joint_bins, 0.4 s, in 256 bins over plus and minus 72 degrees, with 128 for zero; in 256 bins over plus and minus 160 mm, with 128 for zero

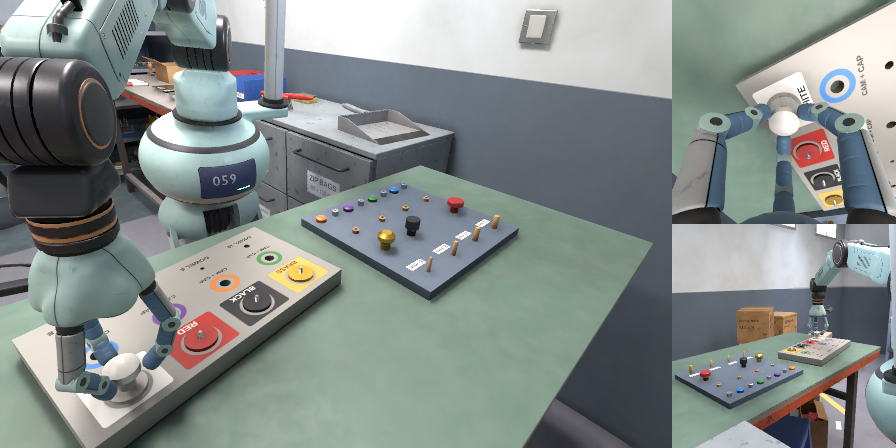R joints 28 61 49 4 63 -170, 584 -324 66, 0 -1 -100, -77 64 -1, 35, tips 0 -25 147, 22 13 147, -23 13 147. Torso joints 282. Base. Camera 922 -316 383, -70 53 -47, 59 81 4

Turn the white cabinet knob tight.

128 128 128 128 128 128 28 128 135 125 120 123 123 137 123 124 128 128 128 128
